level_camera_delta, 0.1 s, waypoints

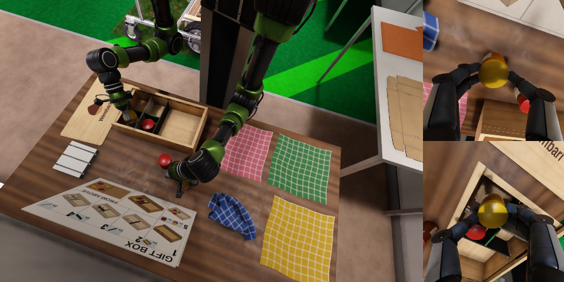R -300 713 436, 0 100 0, -38 0 92, 43, tips 0 -32 145, 12 28 147, -12 28 146. L -57 751 171, 0 100 0, -99 0 14, 43, tips 0 32 145, 12 -29 146, -12 -29 146. Base. Camera 813, 6 91 41, 100 -7 0

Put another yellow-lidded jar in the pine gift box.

R500503500500500500485t500515496i500487497m500487497 L500499500500500500486t500485497i500512497m500512497 B500500499
